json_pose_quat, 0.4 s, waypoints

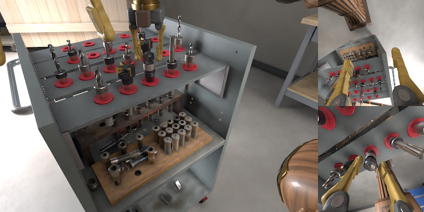R 596 -59 436, -1 0 -100, -69 -72 0, 42. L 392 184 584, -3 0 -100, 0 100 0, 100. Camera 152 210 654, 65 -44 -62, -57 -82 -2
{"right": {"position": [0.596, -0.059, 0.436], "rotation": [0.001, 0.928, -0.373, -0.003], "gripper": 0.042}, "left": {"position": [0.392, 0.184, 0.584], "rotation": [0.013, 0.000, -1.000, -0.002], "gripper": 0.100}}

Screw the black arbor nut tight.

{"right": {"position": [0.597, -0.059, 0.436], "rotation": [0.002, 0.998, 0.060, 0.001], "gripper": 0.020}, "left": {"rotation": [0.012, 0.000, -1.000, -0.002]}}
